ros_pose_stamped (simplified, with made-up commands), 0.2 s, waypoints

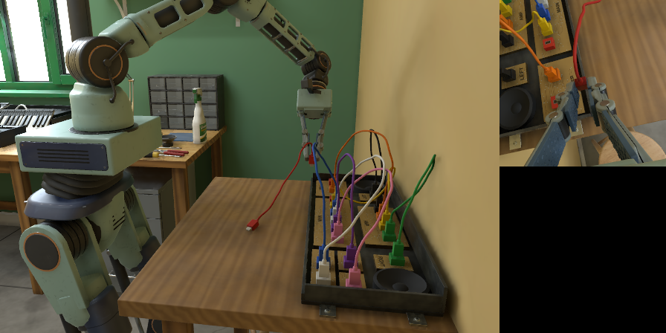R 496 229 99, 0 -62 -78, -100 0 0, 15. Base. Camera 517 -849 384, -17 94 -29, 98 17 -1
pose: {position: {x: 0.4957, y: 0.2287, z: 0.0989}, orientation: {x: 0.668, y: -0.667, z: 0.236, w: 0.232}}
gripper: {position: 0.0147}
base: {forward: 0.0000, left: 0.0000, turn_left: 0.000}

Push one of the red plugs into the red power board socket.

pose: {position: {x: 0.5336, y: 0.2305, z: 0.0879}, orientation: {x: 0.667, y: -0.665, z: 0.238, w: 0.235}}
gripper: {position: 0.0000}
base: {forward: -0.0005, left: 0.0003, turn_left: -0.001}
